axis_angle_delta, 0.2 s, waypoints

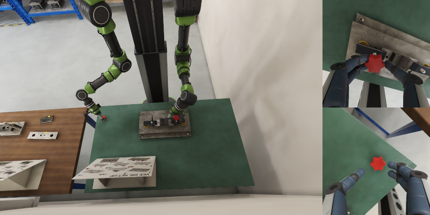R 331 -415 933, 0 1 -100, -77 -64 -1, 52, tips 0 -35 145, 12 34 146, -12 34 146. L 414 152 997, 0 0 -100, 25 -97 0, 34, tips 0 26 145, 12 -25 146, -12 -26 146. Base. Camera 868 90 1997, -48 -3 -88, 4 100 -6

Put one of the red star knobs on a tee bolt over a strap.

right position: 0.0 -0.1 -0.1; rotation: 0.92 0.39 0.02 0.1; gripper: 5.1; thumb: 0.0 0.1 0.0; index: 0.0 0.0 0.0; middle: 0.0 0.0 0.0
left position: -0.1 0.1 -0.9; rotation: 0.06 -0.72 -0.69 0.4; gripper: 1.9; thumb: 0.0 -1.3 -0.4; index: 0.0 1.0 -0.3; middle: 0.0 1.1 -0.3
base: 0.0 0.0 0.0
